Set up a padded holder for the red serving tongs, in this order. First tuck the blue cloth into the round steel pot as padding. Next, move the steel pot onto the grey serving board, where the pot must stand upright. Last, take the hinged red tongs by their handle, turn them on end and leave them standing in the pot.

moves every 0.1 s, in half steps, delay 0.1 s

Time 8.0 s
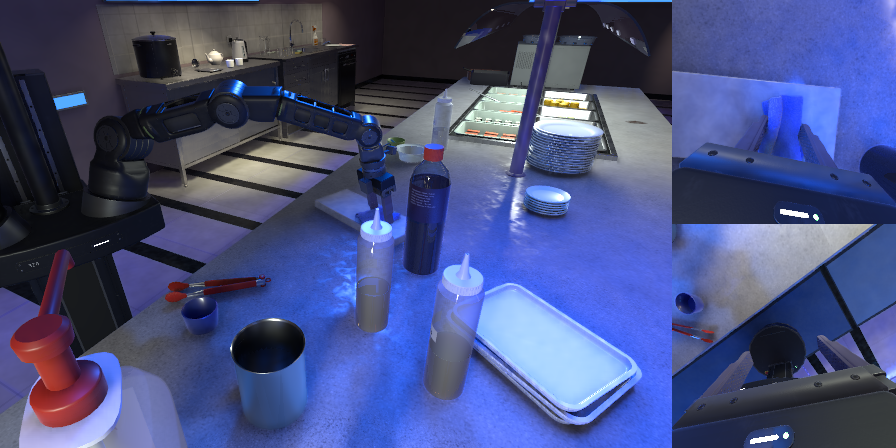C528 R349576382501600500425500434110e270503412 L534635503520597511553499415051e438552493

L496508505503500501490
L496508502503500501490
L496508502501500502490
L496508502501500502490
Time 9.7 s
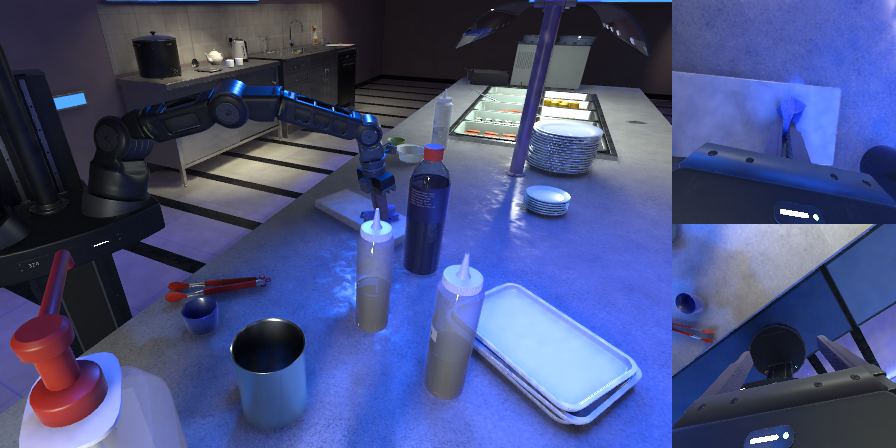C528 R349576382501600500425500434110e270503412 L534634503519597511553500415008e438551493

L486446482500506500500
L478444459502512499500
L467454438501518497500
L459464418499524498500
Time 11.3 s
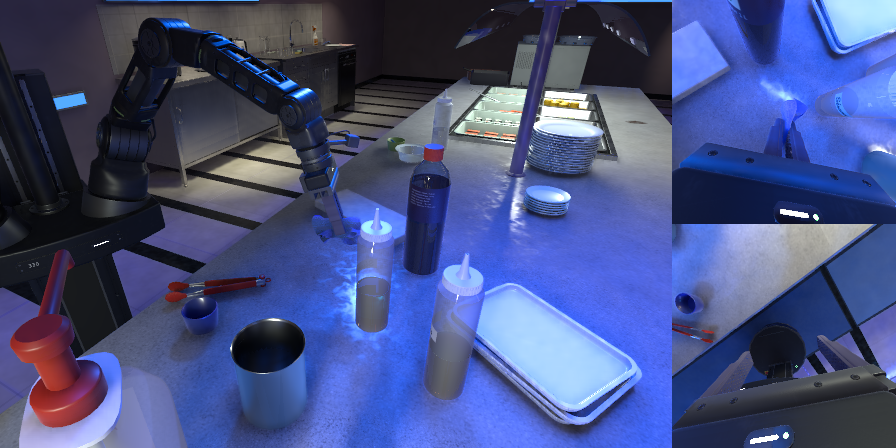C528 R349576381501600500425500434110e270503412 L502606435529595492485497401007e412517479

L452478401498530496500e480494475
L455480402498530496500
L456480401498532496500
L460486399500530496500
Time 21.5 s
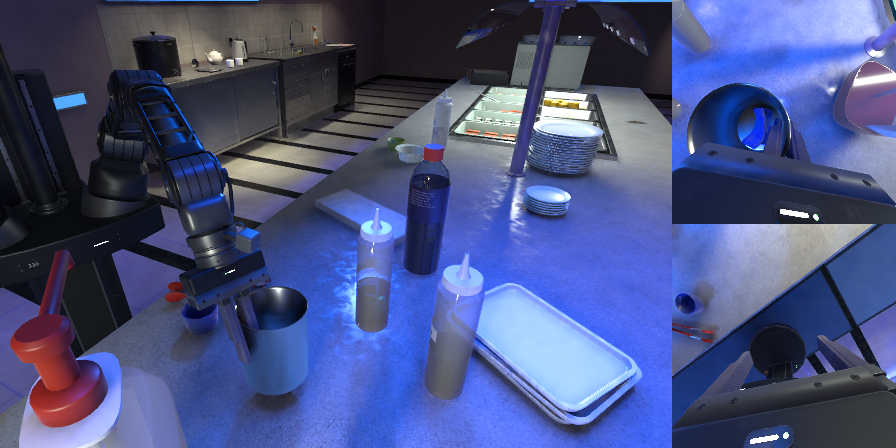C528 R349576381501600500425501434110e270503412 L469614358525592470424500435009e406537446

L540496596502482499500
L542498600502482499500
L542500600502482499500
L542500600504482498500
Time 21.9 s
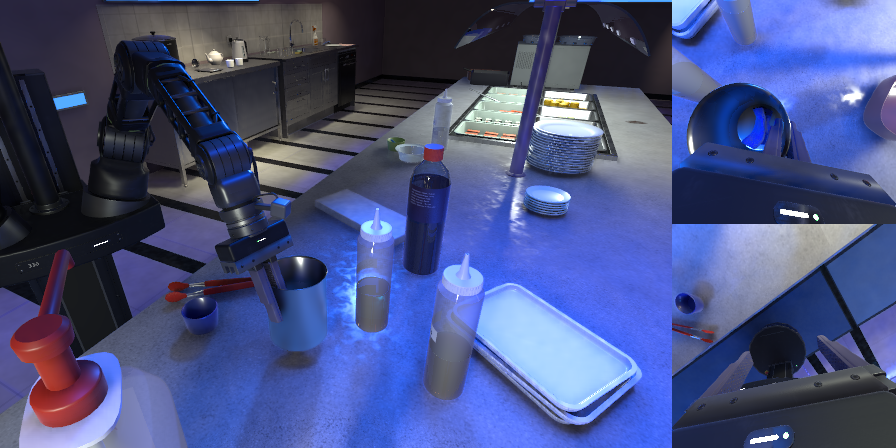C528 R349576381501600500425501434110e271503412 L479613382530592475435500424009e407524460

L542500600504480500500
L542500600503480501500
L542500600502482499500
L541498598502482499500
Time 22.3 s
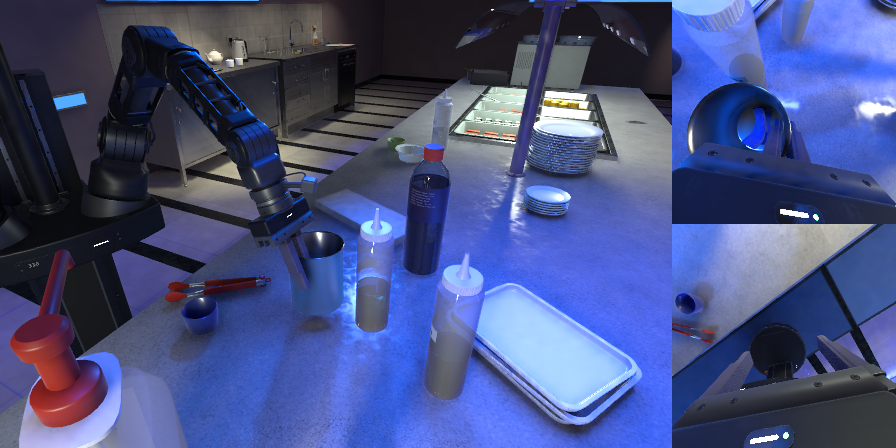C528 R349576381501600500425501434110e270503412 L488613401533592480445501416009e408520467

L541498598502482499500
L541498598502482499500
L542500600504482498500
L542500600504482500500
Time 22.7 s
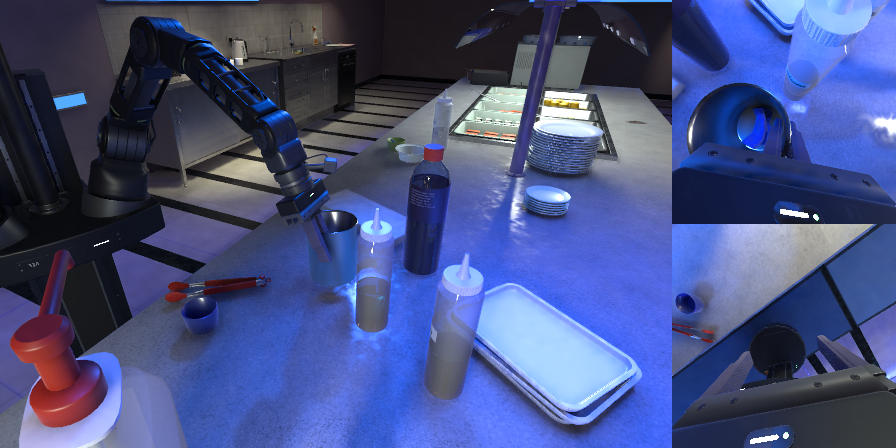C528 R349576381501600500425501434110e270503412 L497613423535592486457502410009e409516476

L541498598502482499500
L541500598502480499500
L539500599502480499500
L541500598502482499500
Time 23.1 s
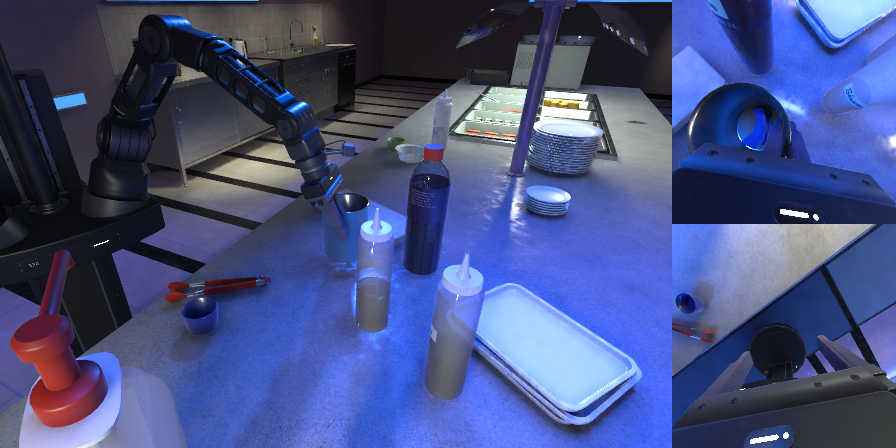C528 R349576382501600500425501434110e270503412 L507613444537592492471504404009e412516482

L542498600502482499500
L541498598504482498500
L541500598504482498500
L539500599502482499500
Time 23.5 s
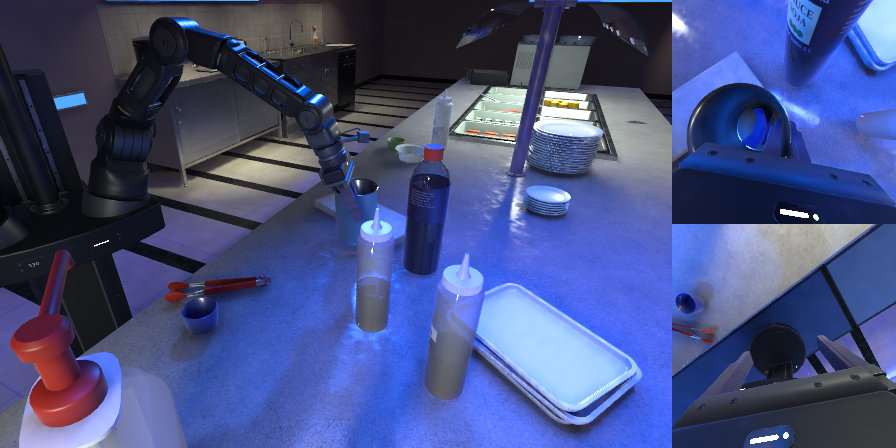C528 R349576382501600500425501434110e270503412 L516612466538592498484505401009e415517488

L539498599502482499500
L540498596502482499500
L538500593502482499500
L533500582502484499500
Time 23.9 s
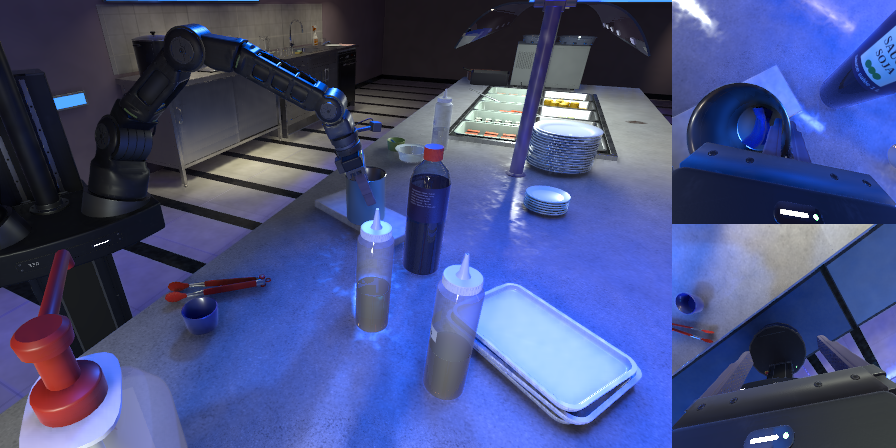C528 R349576382501600500425501434110e270503412 L525612488538592504498505400009e420520492

L526498566504488498500
L518500542502492499500
L508500523502496499500
L504498512502498499500
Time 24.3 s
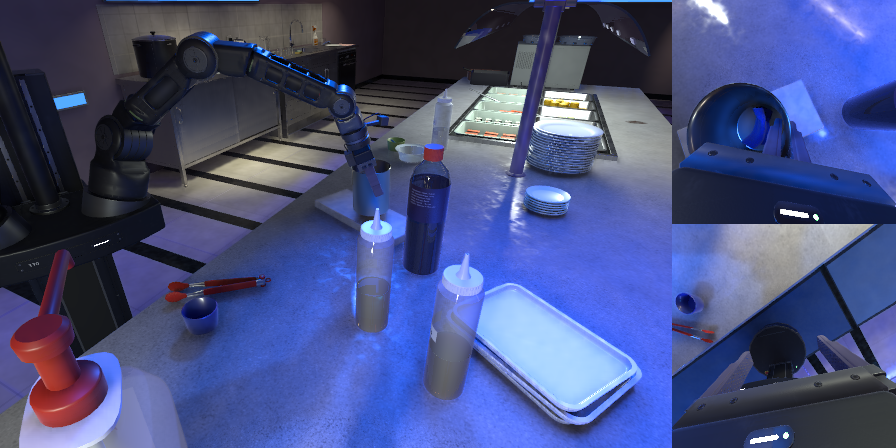C528 R349576382501600500425500434110e270503412 L530613500538592508506506400009e424525495

L501498506
hold
hold
hold
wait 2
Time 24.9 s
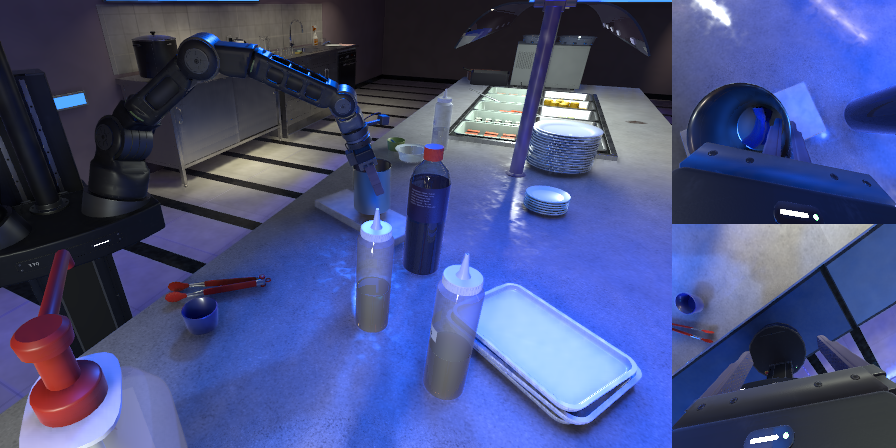C528 R349576382501600500425500434110e270503412 L531612501538592509507506400009e424525495

L497500499
hold
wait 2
L498504501499500503500
L500510500
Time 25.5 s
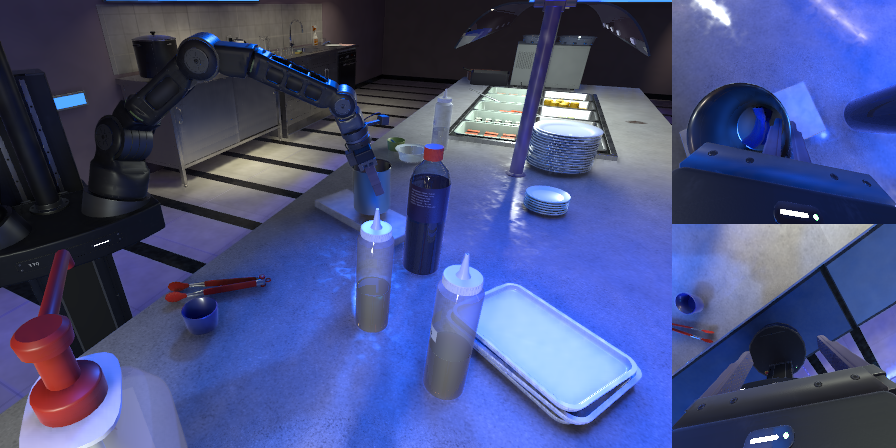C528 R349576382501600500425500434110e270503412 L531612501538592509507506400009e424525495

L500518500499500503500
L500522500499500503500
L501520502499500503500
L500516500
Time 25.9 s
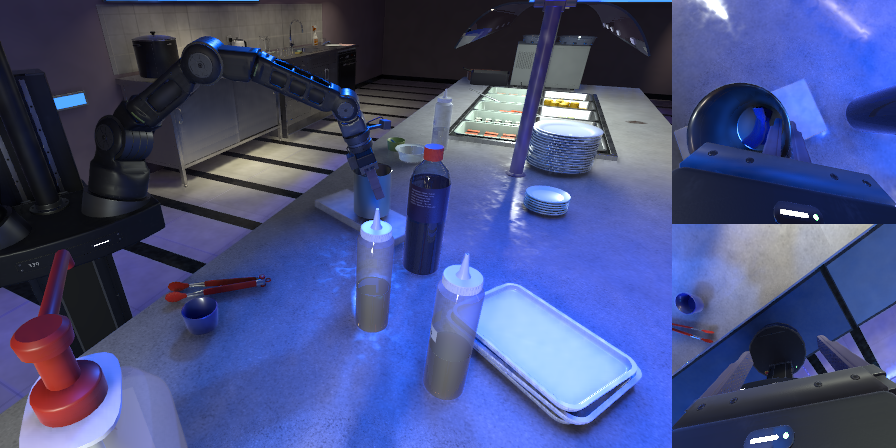C528 R349576382501600500425500434110e270503412 L531617501535593507507505400009e427529496

L497510499
hold
L498504501
L498504501
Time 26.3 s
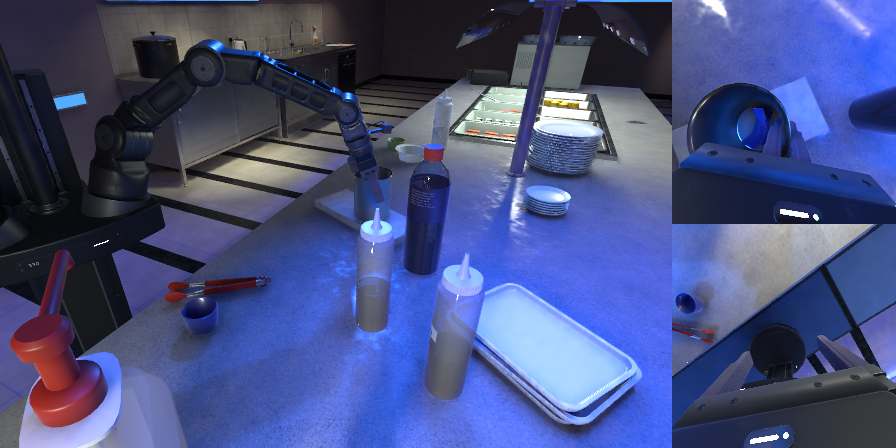C528 R349576382501600500425500434110e270503412 L531618501535593507507505400009e427529495

hold
hold
L498504501500500500528
hold
hold
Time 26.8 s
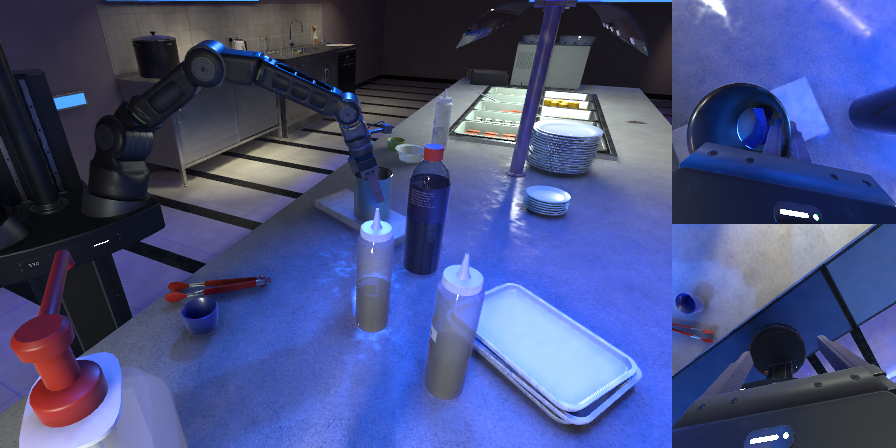C528 R349576382501600500425500434110e270503412 L531618501535594507507505400009e427529495

L498504501
hold
hold
hold
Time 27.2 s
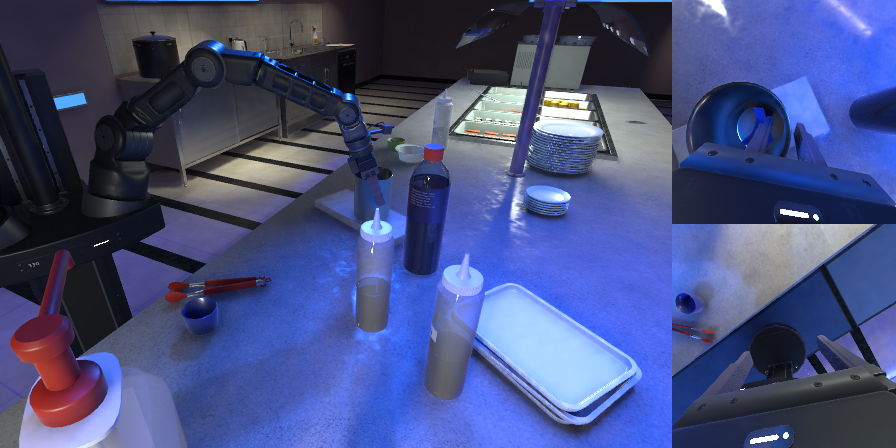C528 R349576382501600500425500434110e270503412 L531619501535593507507505400037e428529495

hold
L498494501
L496484500
L493462499
L492438498
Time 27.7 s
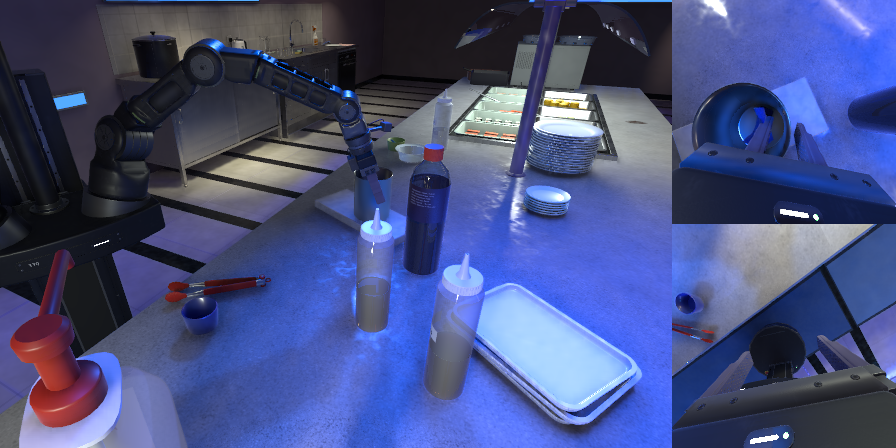C528 R349576382501600500425500434110e270503412 L531614501535593507507505400037e426527496

L483426493499500503508
L473428487500498504500
L457446471498498508500
L440472455496498514500
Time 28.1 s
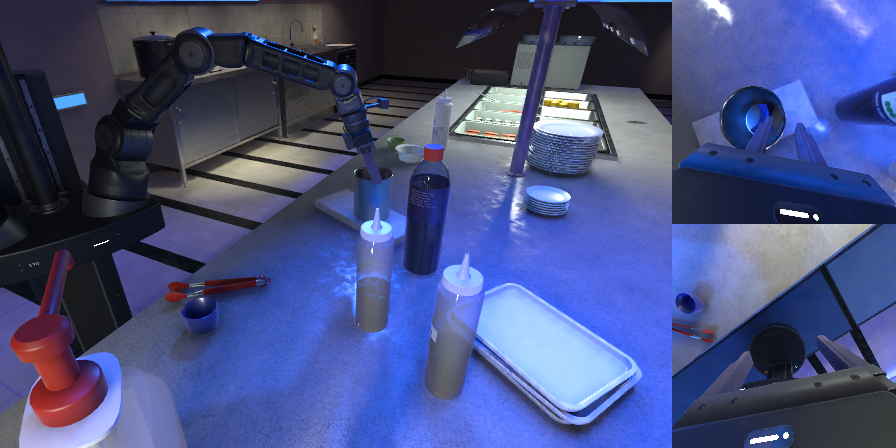C528 R349576382501600500425500434110e271503412 L527600498533594507508505400037e422522496

L427494444496496518500
L419506437497496520500
L415516434498496522500e476480481
L415522434496496522500
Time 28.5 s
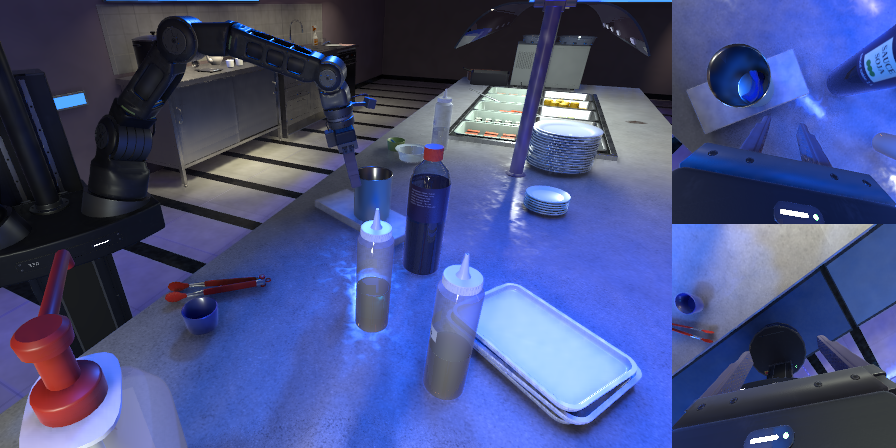C528 R349576382501600500425500434110e271503412 L508600484518598505510503401045e414515494

L417528433495496521500
L418534435495496521500
L419538437495496521500
L421538436495496521500
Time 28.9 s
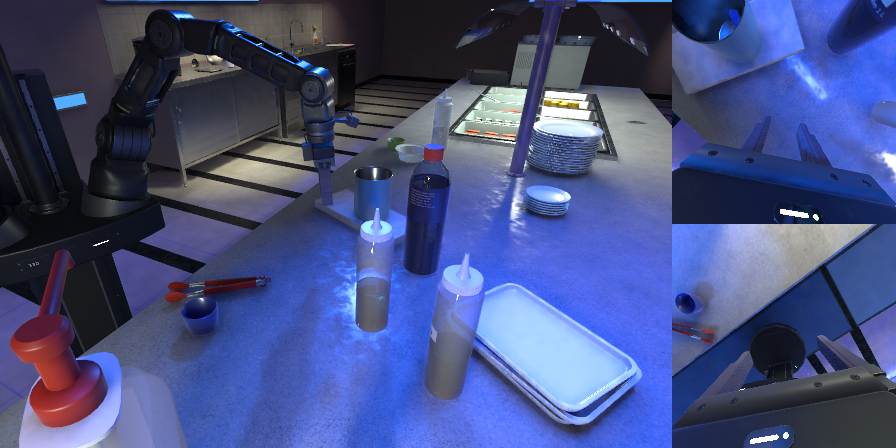C528 R349576382501600500425500434110e271503412 L492605471505600502512502401045e412513492

L421538436495496521500
L421538436497496520500
L421538436497496520500
L419538437495496521500
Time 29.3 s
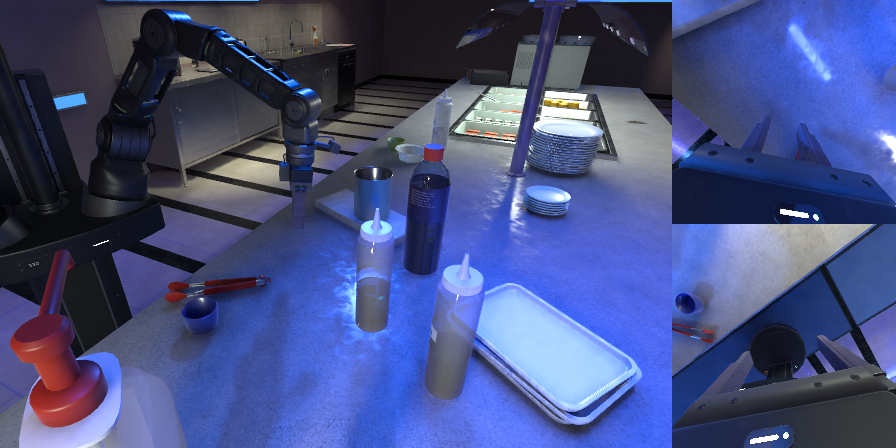C528 R349576382501600500425500434110e270503412 L473615455488599499515501401045e411513487

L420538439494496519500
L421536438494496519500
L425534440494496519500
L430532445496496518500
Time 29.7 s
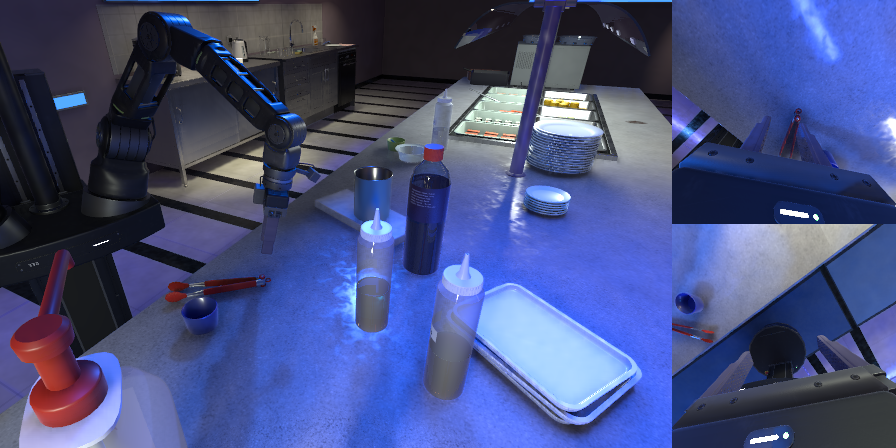C528 R349576381501600500425500434110e270503412 L455622441474596495519500402045e411515482

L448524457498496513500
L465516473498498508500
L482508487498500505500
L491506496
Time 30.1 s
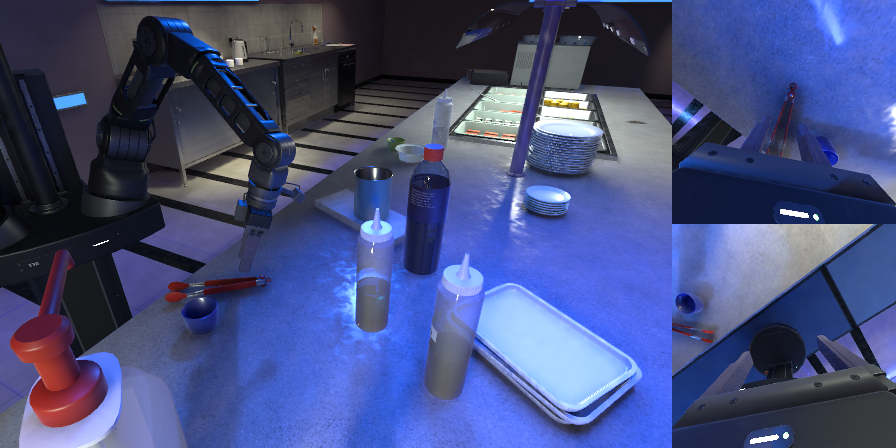C528 R349576381501600500425500434110e270503412 L447626435467594494520500402045e412516479

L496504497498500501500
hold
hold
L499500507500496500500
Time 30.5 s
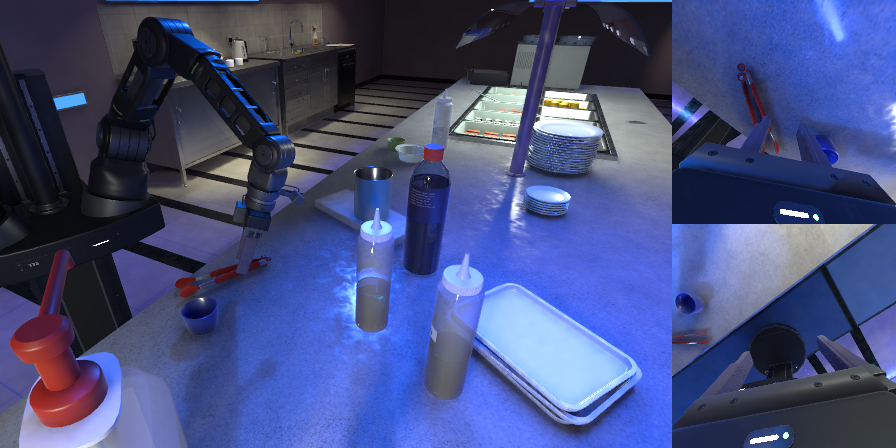C528 R349576381501600500425500434110e270503412 L447626434466594493520500402045e412517479

L499502514500492500500
L497502524500486500500
L496500536500478500500
L497500545500472500500
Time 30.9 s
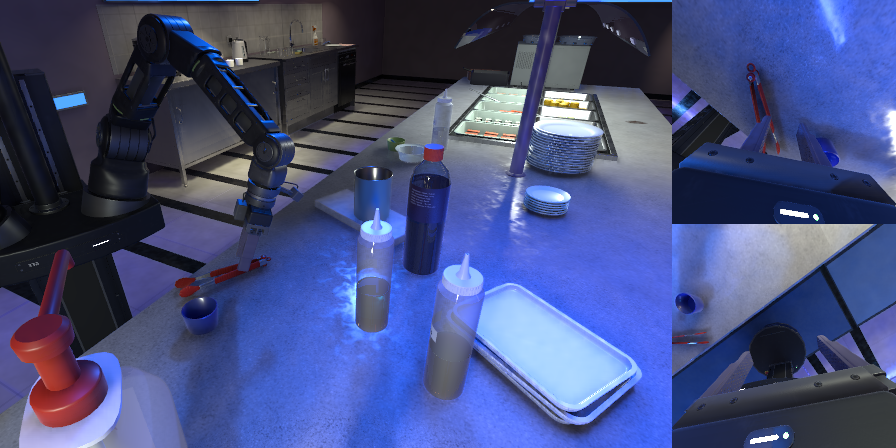C528 R349576381501600500425500434110e270503412 L446626439467594490531500405045e411514483

L497502549500470500500
L496502548500472500500
L496502539500476500500
L498502526500482500500
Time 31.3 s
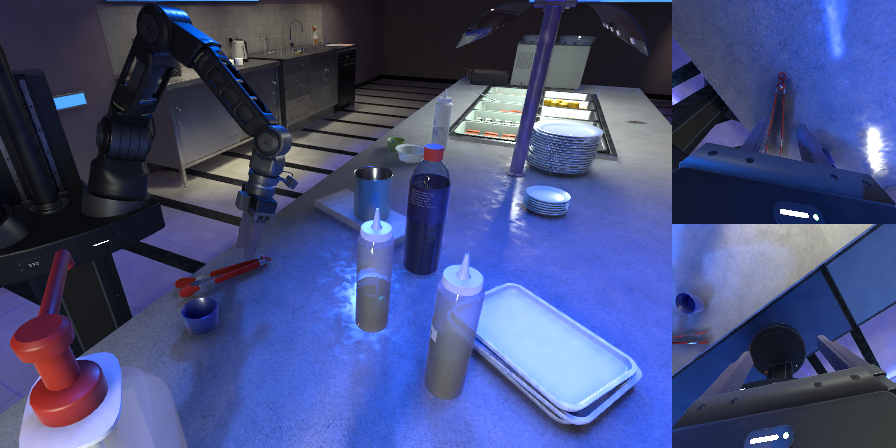C528 R349576382501600500425500434110e271503412 L446626448470594483548500412045e409511490

L499500514500490500500
L498502508
L500502504500498500500
hold
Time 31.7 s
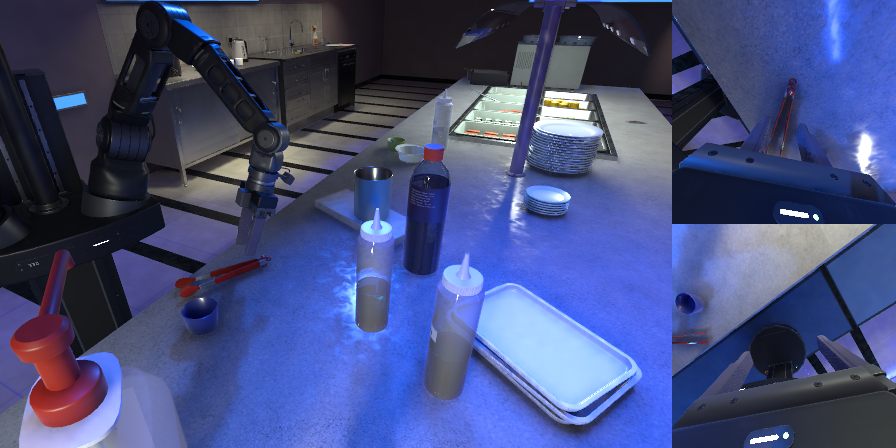C528 R349576382501600500425500434110e270503412 L445626451471594481554500416045e407510493

hold
hold
L497508499
L495516498
L490530498
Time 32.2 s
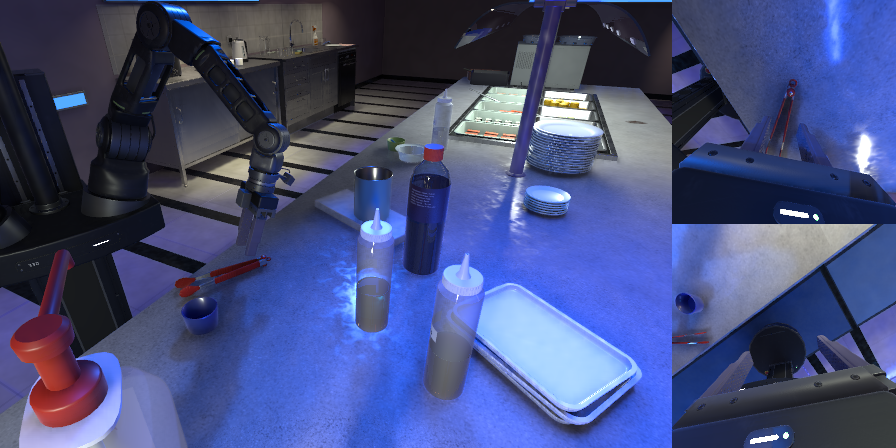C528 R349576382501600500425500434110e270503412 L445627451471594481555500416045e407510493

L489540497
L488542495
L488540495
L491534496
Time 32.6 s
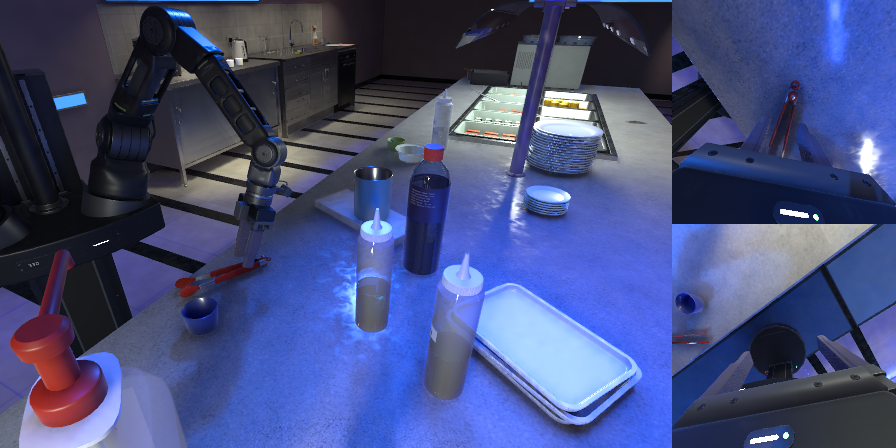C528 R349576382501600500425500434110e270503412 L443635450471594481555500416045e410512490

L491526496
L494518497
L495512498
hold
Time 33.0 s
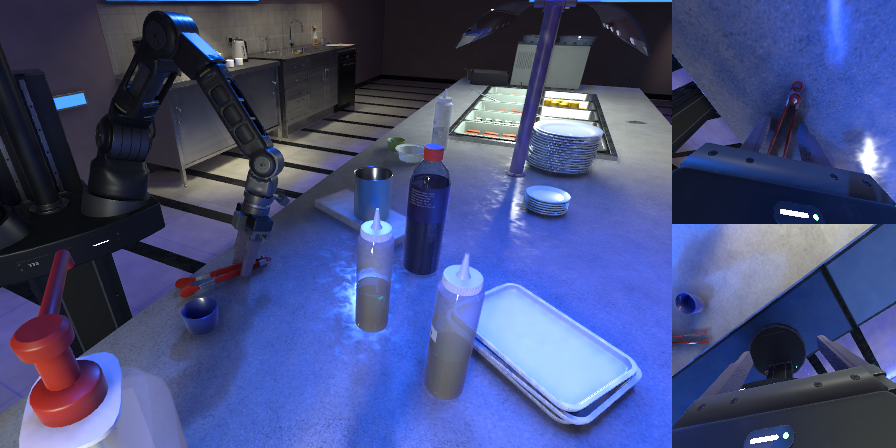C528 R349576382501600500425500434110e270503412 L442640449471594481555500416045e412514488

hold
L500502500500500500460
L500502500500500500460
L500502500500500500460
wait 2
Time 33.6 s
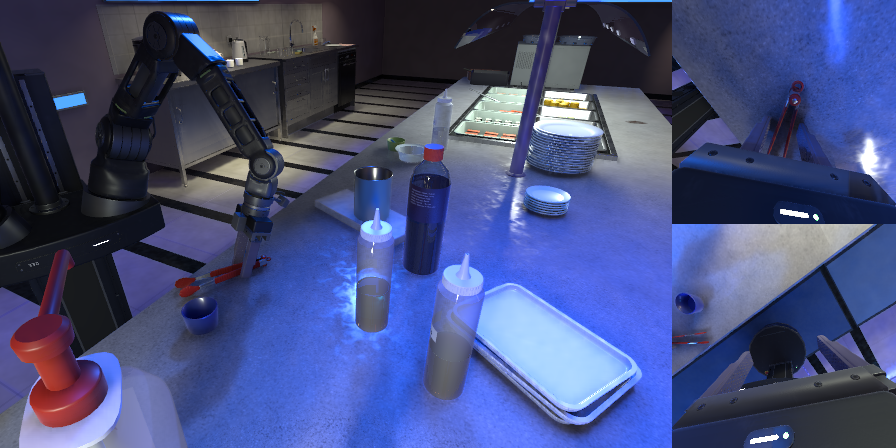C528 R349576382501600500425500434110e270503412 L442641449471594481555500416044e412514487

L498500501500500500461
hold
L500502500
hold
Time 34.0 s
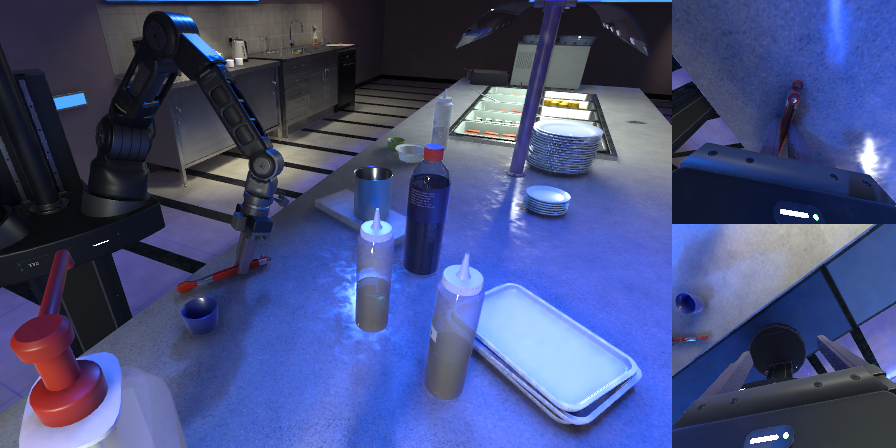C528 R349576382501600500425500434110e270503412 L442641449471594481555500416012e412514487

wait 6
L501502502
hold
hold
hold
L496494502
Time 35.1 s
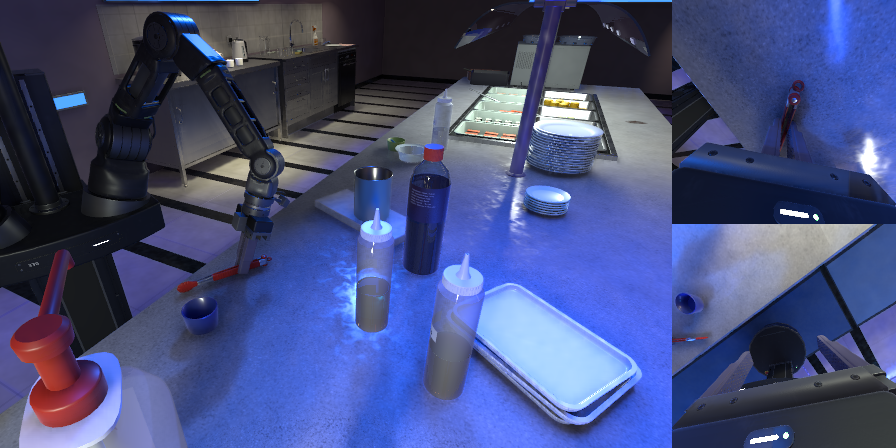C528 R349576381501600500425500434110e270503412 L442641449471594481555500416011e412515487

L496482505501500497500
L498460510502500495500
L506440520503502494500
L519426531505506488500
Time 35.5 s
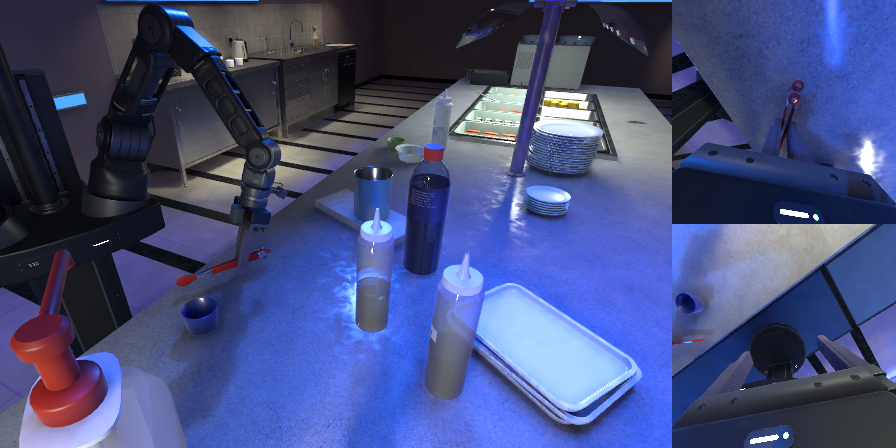C528 R349576381501600500425500434110e271503412 L442634450474595482555499416012e409511490

L533420541508506480500
L543418547509508475500
L551418552510510472500
L551416554511508469500
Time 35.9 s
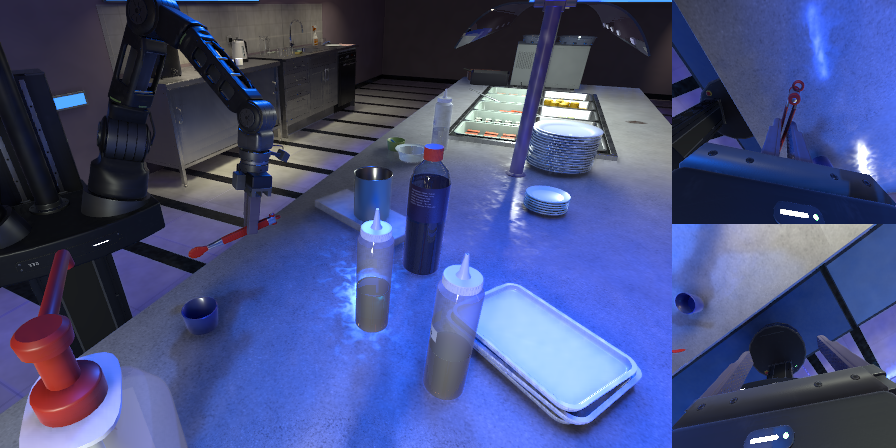C528 R349576382501600500425500434110e271503412 L450616460489599488549495413011e399505503

L551416554511508469500
L552416551511510469500
L552414551512508471500
L552412551512508471500
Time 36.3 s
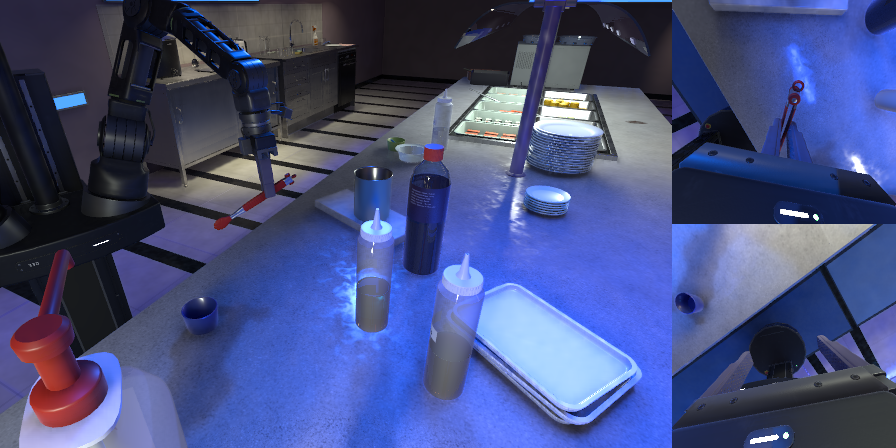C528 R349576382501600500425500434110e271503412 L461597471512599496541491409012e390503519

L555414552511510469500
L559420552511510469500
L566430551513508468500e484510534
L576446550512508467500
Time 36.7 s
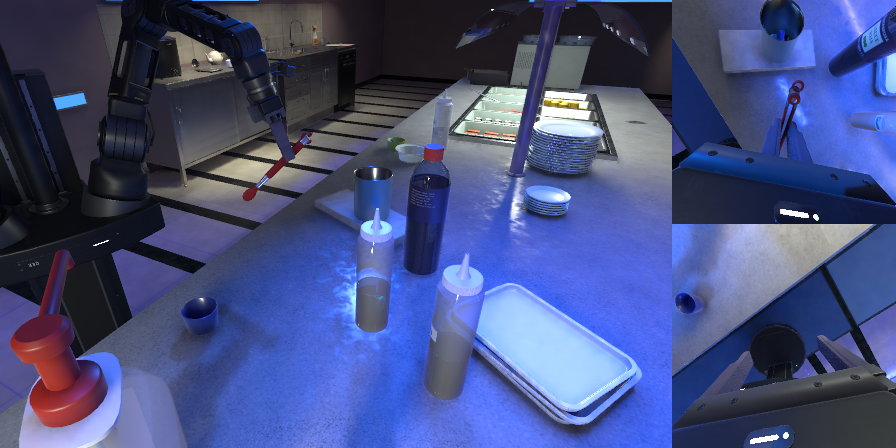C528 R349576382501600500425500434110e271503412 L474579483534594502533490406012e383505529

L588460551512510467500
L595470551512510467500
L599474549511510465500
L601476550512512464500
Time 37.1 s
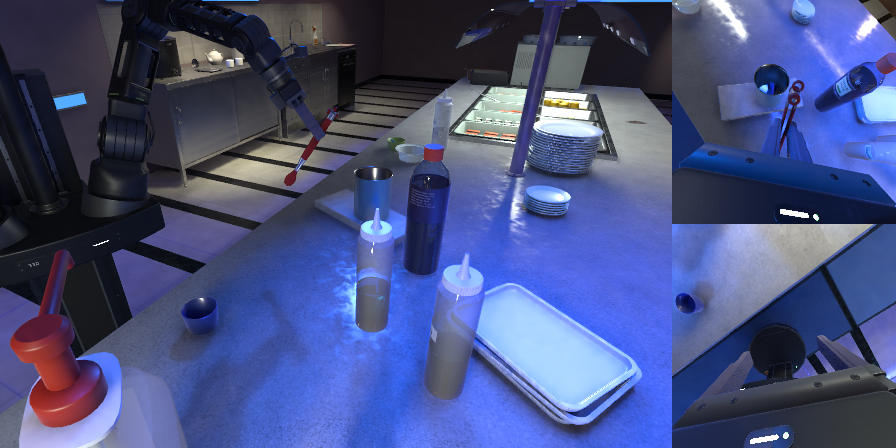C528 R349576382501600500425500434110e270503412 L494570494557582507524492403012e382505531

L601476550512512464500
L601474548511510465500
L598474548511510465500
L592474546511510465500
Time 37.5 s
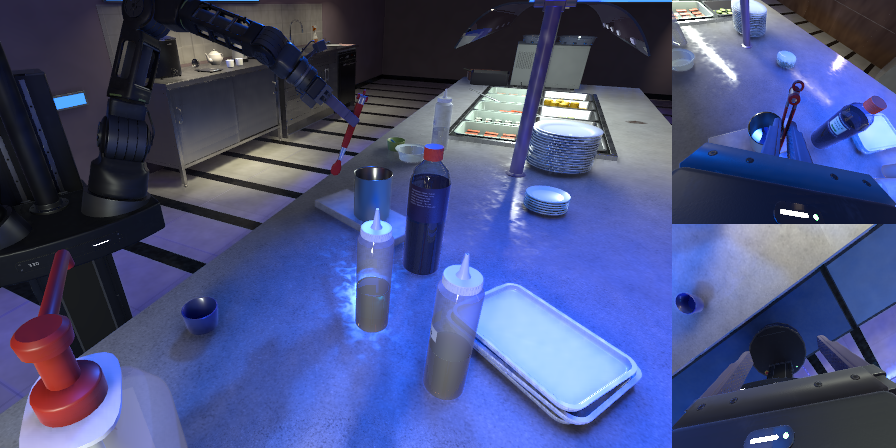C528 R349576382501600500425501434110e270503412 L516564505577564508514495401012e385504527

L581478541509508470500
L555486527507506478500
L531492515504504486500
L514498509
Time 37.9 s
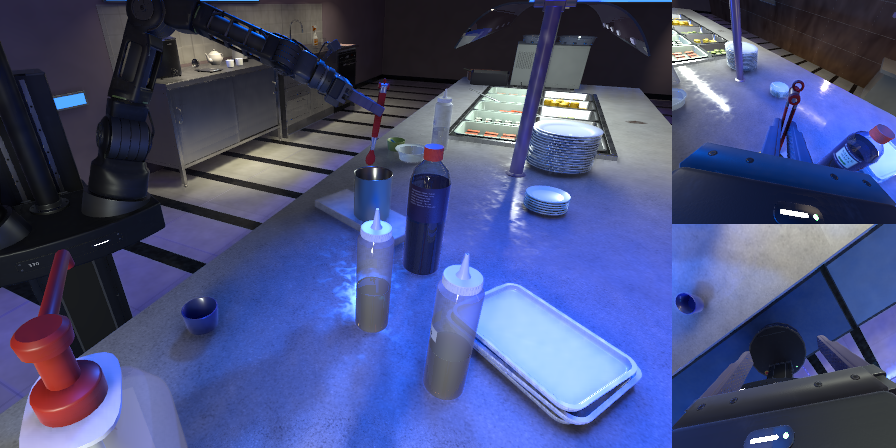C528 R349576382501600500425500434110e270503412 L532559512588548507508500400012e391504520

L506500503501500497500
hold
hold
hold
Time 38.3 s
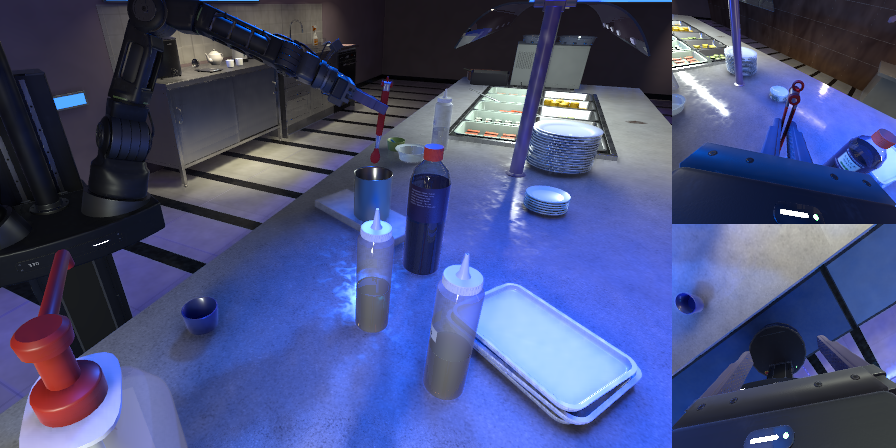C528 R349576382501600500425500434110e270503412 L533559513589546507508500400011e392504518

hold
hold
L495504498
hold
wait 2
